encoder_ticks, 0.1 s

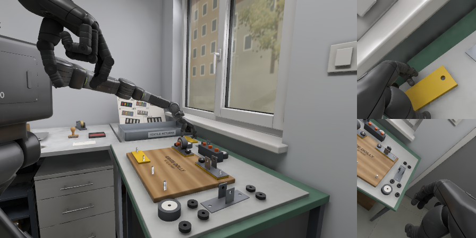R joints -23 132 43 121 111 -43 24, 416 -157 347, 0 0 -100, 82 58 0, 37, tips 15 21 124, 24 72 125, 6 73 125, -10 40 66, -22 39 59. L joints 69 66 -92 36 102 -31 4, 483 735 30, 0 0 -100, -81 -58 0, 67, tips 15 -9 124, 24 -100 126, 6 -83 125, -10 -41 66, -21 -39 60. Torso joints 276. Base. Camera 642 -439 335, -18 97 -15, 98 19 2
1781,3554,2532,3424,3315,1559,2324,37,15,21,124,24,72,125,6,73,125,-10,40,66,-22,39,59,2835,2804,1003,2457,3206,1690,2095,67,15,-9,124,24,-100,126,6,-83,125,-10,-41,66,-21,-39,60,276,0,0,2048

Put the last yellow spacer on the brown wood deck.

1781,3554,2532,3424,3315,1559,2324,37,14,21,124,24,72,126,6,72,125,-10,40,66,-21,39,59,2835,2804,1003,2457,3206,1690,2095,49,16,-25,123,23,-91,128,6,-75,124,-10,-41,63,-21,-40,58,276,0,0,2048
